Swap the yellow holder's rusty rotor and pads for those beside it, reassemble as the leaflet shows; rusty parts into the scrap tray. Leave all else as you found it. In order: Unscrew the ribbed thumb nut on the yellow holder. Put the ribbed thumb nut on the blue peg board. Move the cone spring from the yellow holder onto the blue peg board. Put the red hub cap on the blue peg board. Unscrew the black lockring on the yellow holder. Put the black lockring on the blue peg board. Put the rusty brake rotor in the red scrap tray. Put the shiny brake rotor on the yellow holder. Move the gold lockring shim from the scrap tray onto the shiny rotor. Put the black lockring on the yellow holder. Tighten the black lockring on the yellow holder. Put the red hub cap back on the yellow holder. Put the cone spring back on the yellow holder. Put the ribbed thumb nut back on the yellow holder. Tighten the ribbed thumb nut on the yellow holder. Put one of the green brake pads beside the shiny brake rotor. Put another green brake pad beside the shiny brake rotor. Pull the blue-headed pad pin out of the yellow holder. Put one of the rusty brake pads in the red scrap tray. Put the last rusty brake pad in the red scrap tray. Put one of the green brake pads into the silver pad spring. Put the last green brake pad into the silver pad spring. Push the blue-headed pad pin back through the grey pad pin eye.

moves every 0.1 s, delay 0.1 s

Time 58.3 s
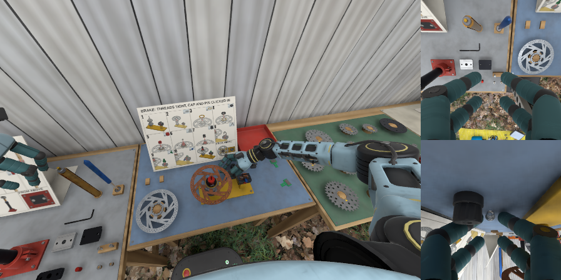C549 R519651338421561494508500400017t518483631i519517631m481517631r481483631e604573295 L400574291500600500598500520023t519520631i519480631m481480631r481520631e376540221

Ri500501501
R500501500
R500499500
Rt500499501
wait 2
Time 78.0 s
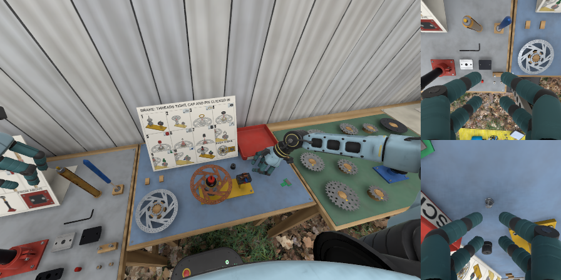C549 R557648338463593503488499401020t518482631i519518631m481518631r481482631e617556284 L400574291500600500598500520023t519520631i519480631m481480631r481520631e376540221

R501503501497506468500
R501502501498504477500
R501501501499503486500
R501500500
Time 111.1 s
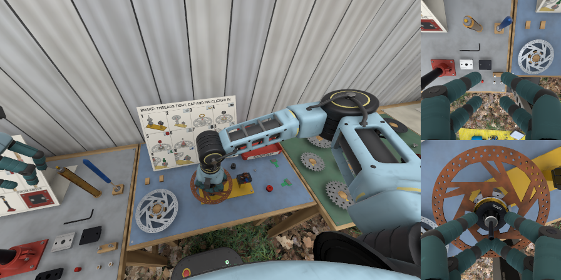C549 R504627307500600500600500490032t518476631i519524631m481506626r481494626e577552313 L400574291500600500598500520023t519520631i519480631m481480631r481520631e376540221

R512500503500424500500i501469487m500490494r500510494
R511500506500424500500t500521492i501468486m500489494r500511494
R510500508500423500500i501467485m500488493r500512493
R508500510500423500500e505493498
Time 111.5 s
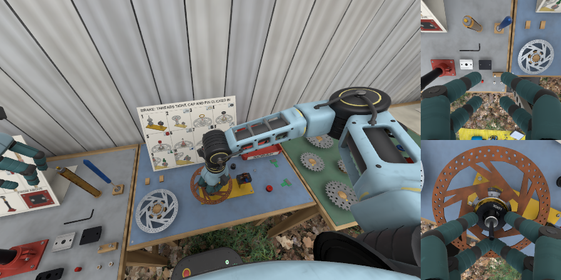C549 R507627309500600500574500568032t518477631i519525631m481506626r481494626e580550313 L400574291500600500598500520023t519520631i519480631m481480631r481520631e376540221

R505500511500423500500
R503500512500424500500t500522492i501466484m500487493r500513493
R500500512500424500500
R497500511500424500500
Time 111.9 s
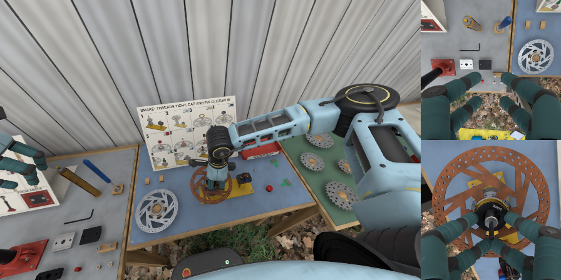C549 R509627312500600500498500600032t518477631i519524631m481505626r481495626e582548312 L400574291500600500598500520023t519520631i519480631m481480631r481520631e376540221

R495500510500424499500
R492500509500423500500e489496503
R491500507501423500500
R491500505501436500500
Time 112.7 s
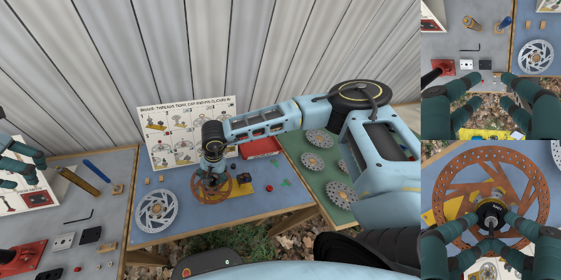C549 R505627317500600500403500524031t518477631i519524631m481505626r481495626e578547313 L400573291500600500598500520023t519520631i519480631m481480631r481520631e376540221

hold
R500500499
Rt500517494i501474490m500490495r500510495
Rt500506499i500491498m500497499r500503499
Rt500499500i500501500m500501500r500499500
Rt500497500i500503500m500503500r500497500
Rt500496500i500505500m500505500r500495500
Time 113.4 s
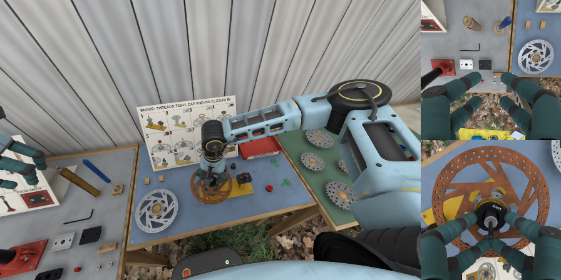C549 R505627317500600500403500523034t518475631i519525631m481506626r481494626e577547313 L400573291500600500598500520023t519520631i519480631m481480631r481520631e376540221

Rt500490500i500511500m500519503r500481503
Rt500490500i500508500m500520504r500480504
Rt500495500i500503500m500519504r500481504
Rt500501500
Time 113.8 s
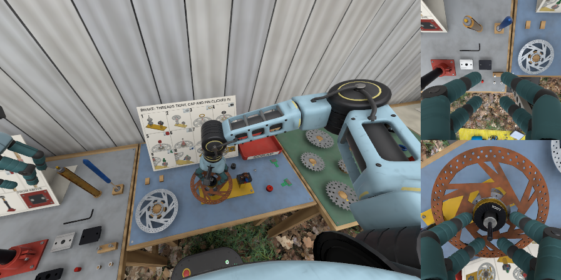C549 R505627317500600500403500523050t518466631i519533631m481520628r481480628e577547313 L400573291500600500598500520023t519520631i519480631m481480631r481520631e376540221

Rm500507501r500493501
R502499499500504500500
R505499498500524500500
R508500496500548500500t500501500
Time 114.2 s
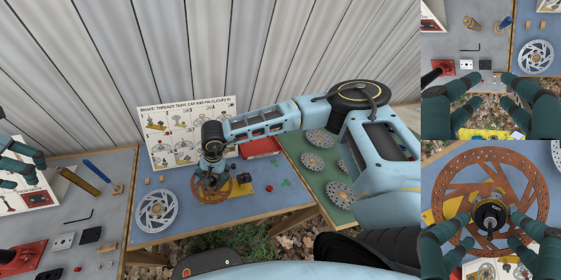C549 R505627317500600500403500524050t518467631i519533631m481531631r481469631e577547313 L400573291500600500598500520023t519520631i519480631m481480631r481520631e376540221

R510500493500566500500
R510500491500574500500e508500498
R509500489500577500500
R506500488500578500500
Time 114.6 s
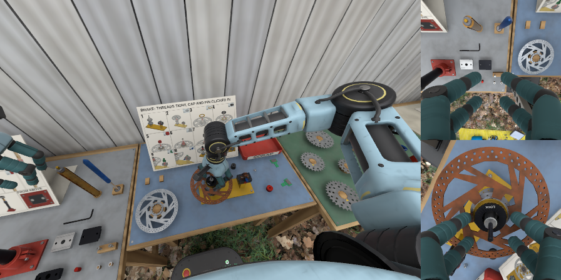C549 R507627315500600500434500575049t518468631i519533631m481532631r481468631e580548312 L400574291500600500598500520023t519520631i519480631m481480631r481520631e376540221

R503500487500579500500
R501500487500579500500e500505499
R498500487500579500500e496502501
R496500488500579500500e495505502
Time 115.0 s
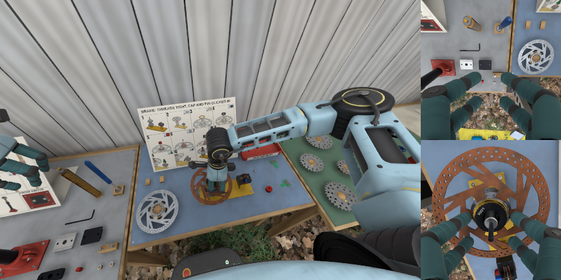C549 R508629311500600500514500599049t518468631i519533631m481532631r481468631e581550312 L400575291500600500598500520023t519520631i519480631m481480631r481520631e376541221

R493499489500579500500e493506503
R491500491500579500500e491506503
R490500494500579500500
R489500496500579500500
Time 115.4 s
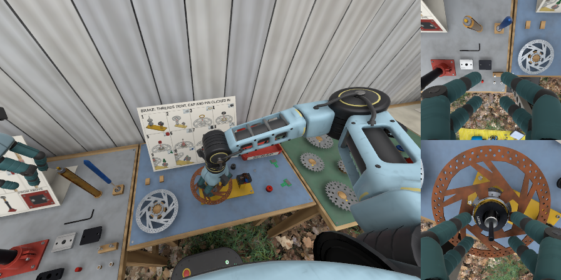C549 R506628308500600500585500552049t518468631i519533631m481532631r481468631e579551313 L400574291500600500598500520023t519520631i519480631m481480631r481520631e376540221

R488500499500579500500
R488499501500579500500
R489499504501579500500e490507502
R491500506501579500500e492504502
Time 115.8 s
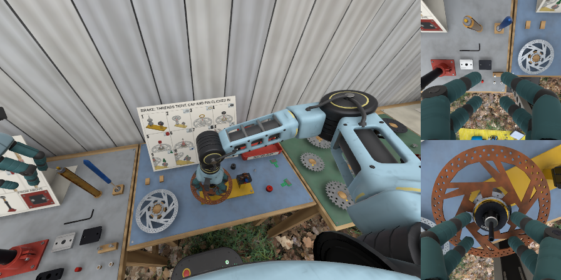C549 R502628308500600500595500468049t518468631i519533631m481532631r481468631e576553314 L400574291500600500598500520023t519520631i519480631m481480631r481520631e376540221

R493500509501579500500
R496500510500579500500
R498499512500579501500
R500500511500575501500
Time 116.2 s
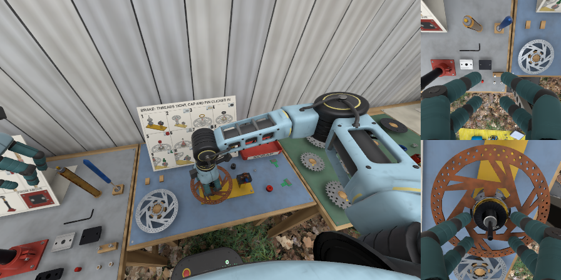C549 R500627310500600500536500407049t518468631i519533631m481532631r481468631e574554314 L400574290500600500598500520023t519520631i519480631m481480631r481520631e376540221

R501500508500554500500
R502500505500531500500
hold
hold
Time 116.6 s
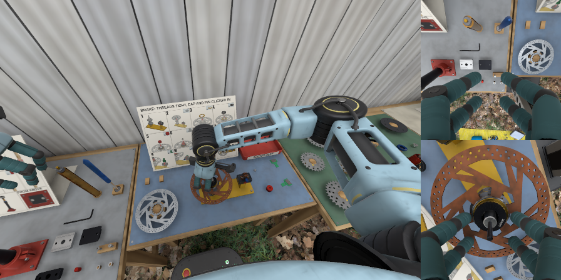C549 R499627313500600500471500404049t518468631i519533631m481532631r481468631e574556314 L400573290500600500598500520023t519520631i519480631m481480631r481520631e376540221

hold
hold
Rt500510500i500489500m500490501r500510501
Rt500507499i500489498m500489499r500511499
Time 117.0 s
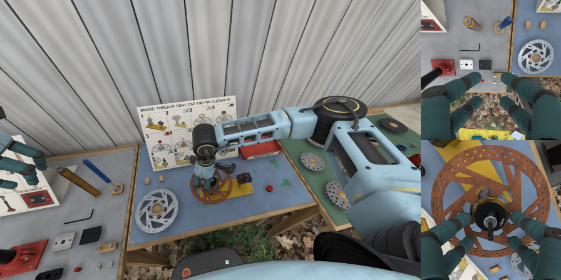C549 R500627314500600500467500406048t518468631i519532631m481532631r481468631e574556314 L400574290500600500598500520023t519520631i519480631m481480631r481520631e376540221

Rt500504500i500496500m500497500r500503500
Rt500501500i500498500m500498500r500502500
Rt500506499i500492499m500493499r500507499
R501500499i500491498
R500500497500487500500t500507498i500491498
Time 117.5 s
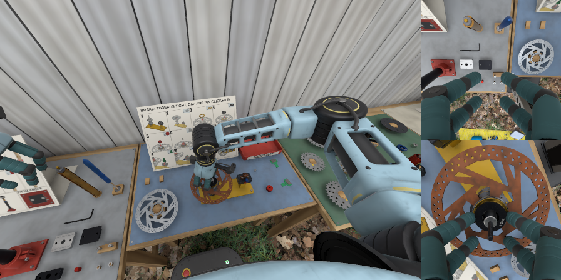C549 R500627314500600500467500406036t518474631i519526631m481524631r481476631e574556314 L400574291500600500598500520023t519520631i519480631m481480631r481520631e376540221

R500500493500464500500t500507499i500490498m500495499r500505499
R501500489500442500500t500508498i500489497m500495498r500505498e498493501
R502500487500428500500t500509498i500487497m500494498r500506498
R505500487500423501500t500510498i500486496m500494498r500506498
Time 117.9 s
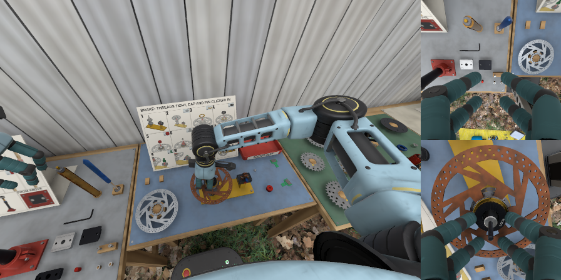C549 R499627312500600500497500400033t518475631i519525631m481516629r481484629e574556314 L400574291500600500598500520023t519520631i519480631m481480631r481520631e376540221

R507500488500422501500t500511497i500485496m500495498r500505498
R510500490500421501500t500512497i500483495m500495498r500505498
R511500492500421500500t500513497i500482495m500496499r500504499
R512500495500421500500t500513496i500480494m500496498r500504498e508490499
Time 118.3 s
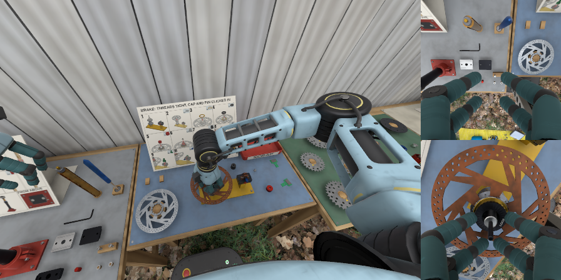C549 R501627309500600500573500432033t519476631i519524631m481510627r481490627e575554314 L400574291500600500598500520023t519520631i519480631m481480631r481520631e376540221

R513500497500421500500i500481494m500498499r500502499
R514500500500421500500t500510498i500484496m500502501r500498501
R513500503500421500500t500508498i500487496m500505502r500495502
R512500505500421500500t500507499i500489498m500506503r500494503
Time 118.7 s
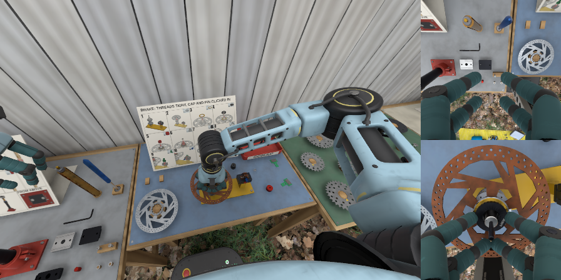C549 R505627308500600500599500513032t519476631i519525631m481508626r481492626e578551313 L400573291500600500598500520023t519520631i519480631m481480631r481520631e376540221

R510500508500421500500t500506499i500490498m500506502r500494502
R508500510500421500500m500505502r500495502e507494498
R506500511500421500500t500505499i500491498m500504501r500496501e503492499
R503500512500421500500
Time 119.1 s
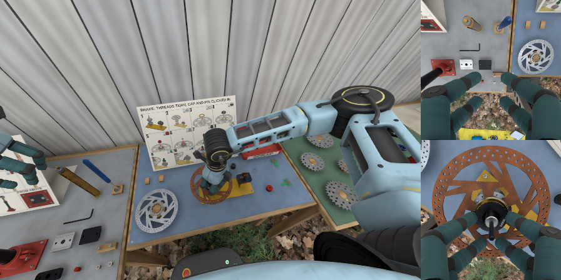C549 R508627310500600500554500584033t519476631i519525631m481514629r481486629e581549312 L400573291500600500598500520023t519520631i519480631m481480631r481520631e376540221

R500500512500421500500i501490498m500501500r500499500
R497500512500421500500t500507498i501488497m500498499r500502499
R495500511500421500500t500508498i501486496m500496499r500504499
R492500509500421500500t500509498i501486496m500495499r500505499
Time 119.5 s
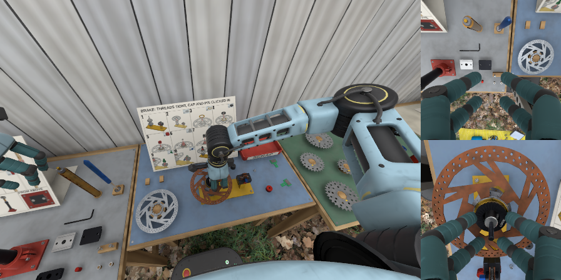C549 R508628314500600500470500595033t519476631i519525631m481516629r481484629e581549312 L400574291500600500598500520023t519520631i519480631m481480631r481520631e376540221

R490500507500421500500i501485496m500496499r500504499
R491500504500434500500i501486496m500498499r500502499
R494500502500457500500t500508498i501488497m500501500r500499500e492497502
Rt500507498i501490498m500504501r500496501
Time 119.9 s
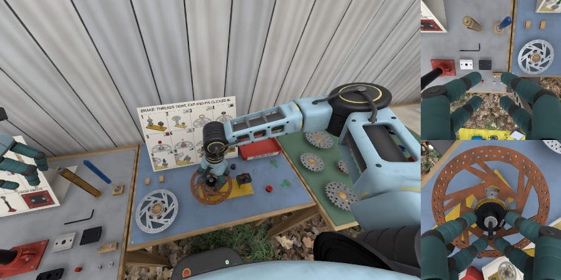C549 R506628316500600500409500541033t519476631i519525631m481511628r481489628e578548313 L400574291500600500598500520023t519520631i519480631m481480631r481520631e376540221

Rt500506499i501492499m500505502r500495502
Ri501492499
Rt500507498i501490497m500501500r500499500
Rt500508498i501489497m500499499r500501499
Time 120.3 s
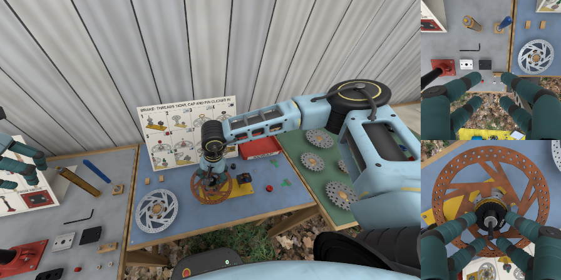C549 R505627317500600500403500523033t519475631i519525631m481515629r481485629e577547313 L400574290500600500598500520023t519520631i519480631m481480631r481520631e376540221

Rt500506499i501492498
Rt500502500i500497500m500500501r500500501
Rt500499500i500501500m500502501r500498501
Rt500497500i500504500m500505501r500495501
Rt500495500i500506500m500506500r500494500
Rt500491500i500509500m500514501r500486501
Rt500494500i500505500m500513501r500487501
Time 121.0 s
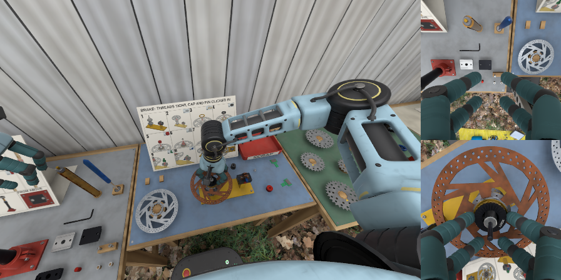C549 R505627317500600500403500523039t519472631i519528631m481518630r481482630e577547313 L400574290500600500598500520023t519520631i519480631m481480631r481520631e376540221

Rt500498499m500511501r500489501
Rt500501500r500494501
hold
R501499499501503500500
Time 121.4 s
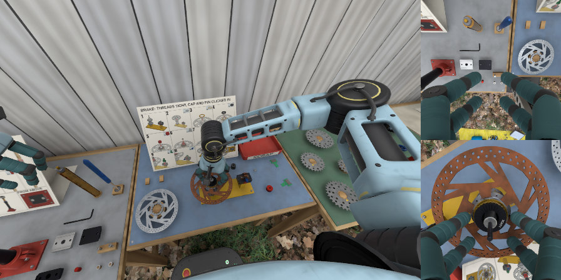C549 R505627317500600500403500523049t519467631i519533631m481530631r481470631e577547313 L400574291500600500598500520023t519520631i519480631m481480631r481520631e376540221

R504499498501522500500i500499500r500499500
R507499496500544500500
R510500494500561501500
R510500492500569501500
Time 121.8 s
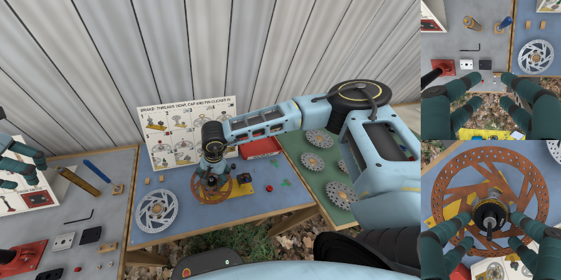C549 R506627316500600500409500541048t519468631i519532631m481531631r481468631e578547313 L400574290500600500598500520023t519520631i519480631m481480631r481520631e376540221

R509500490500572500500e507500498
R506500489500573500500
R504500488500574500500
R502500487500574500500
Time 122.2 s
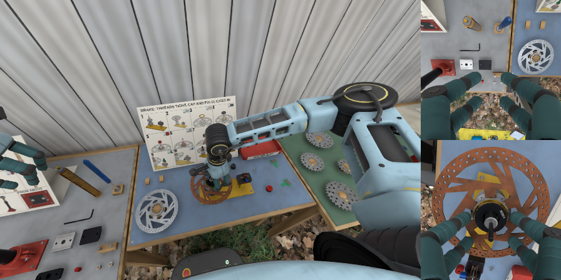C549 R508628314500600500464500593048t519468631i519532631m481531631r481468631e581548312 L400574291500600500598500520023t519520631i519480631m481480631r481520631e376540221

R499499487500573500500
R497499488500573500500
R495500489500573501500e496505502
R494500491500573500500e493505503
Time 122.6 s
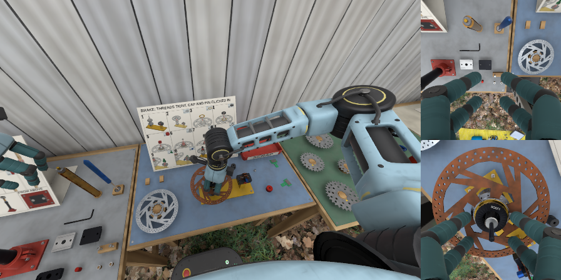C549 R508628310500600500543500590048t519468631i519532631m481531631r481468631e581550312 L400574291500600500598500520023t519520631i519480631m481480631r481520631e376540221

R492500493500573500500e491504503
R490500495500573500500e490505503
R489500497500573501500e490504503
R489499499500574500500e490505503
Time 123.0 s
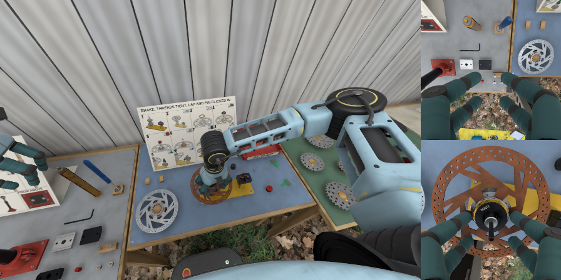C549 R505628308500600500595500531048t519468631i519532631m481531631r481468631e578551313 L400574291500600500598500520023t519520631i519480631m481480631r481520631e376540221

R490499501500574500500
R490499503500573500500
R492500506500573500500
R493500507500573500500
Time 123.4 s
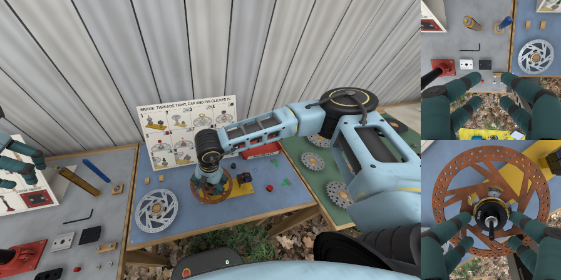C549 R502626308500600500587500451048t519468631i519532631m481531631r481468631e575552314 L400573291500600500598500520023t519520631i519480631m481480631r481520631e376540221

R495500509500573500500
R497500510500573500500
R499500511501573500500
R501500510501570500500e502504499
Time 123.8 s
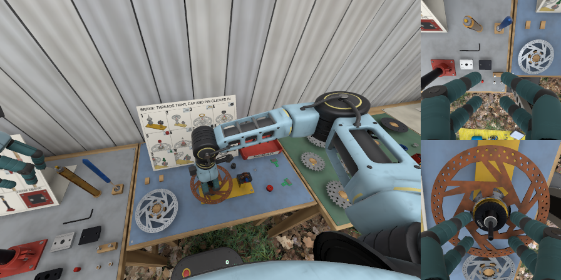C549 R499626311500600500525499403048t519468631i519532631m481531631r481468631e574554314 L400573291500600500598500520023t519520631i519480631m481480631r481520631e376539221

R502500507500551500500e502502499
R502499504500529500500e500498500
Re501500500
hold
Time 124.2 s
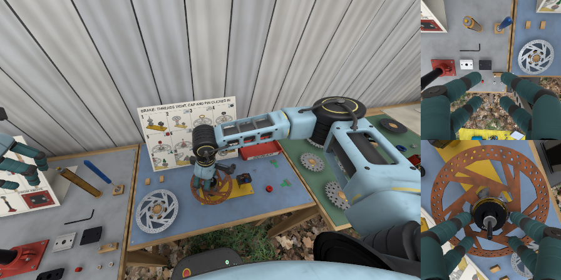C549 R499628314500600500464500407048t519468631i519532631m481531631r481468631e574557314 L400574291500600500598500520023t519520631i519480631m481480631r481520631e376540221

hold
hold
Rt500505500i500494500m500496501r500510500
hold
Rt500505499m500495500r500505500
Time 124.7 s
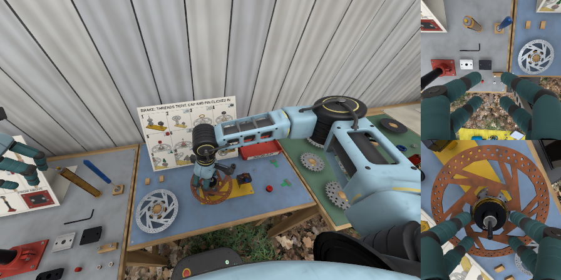C549 R500628314500600500461500408047t519468631i519531631m481531631r481469631e574556314 L400574291500600500598500520023t519520631i519480631m481480631r481520631e376540221

Rt500506500i500494500m500495500r500504500
Rt500505500i500495500m500494500
Rt500501500i500498499m500498500
Rt500510497i500482494m500484495r500516495
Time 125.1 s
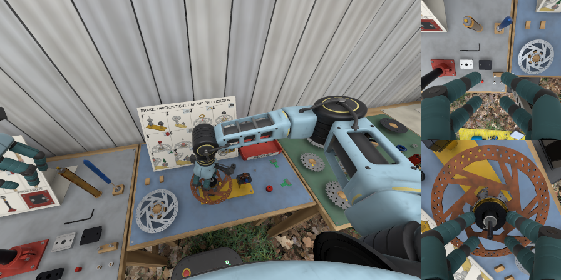C549 R500628314500600500461500408036t519474631i519526632m481525631r481477631e574556314 L400574290500600500598500520023t519520631i519480631m481480631r481520631e376540221

Rt500520492i500468486m500471487r500530487
R501500497500488500500t500524490i500464482m500468484r500533483
R500500494500467501500t500521492i500468485m500481490r500519489
R500499490500446501500t500519494i500470488m500491497r500509496
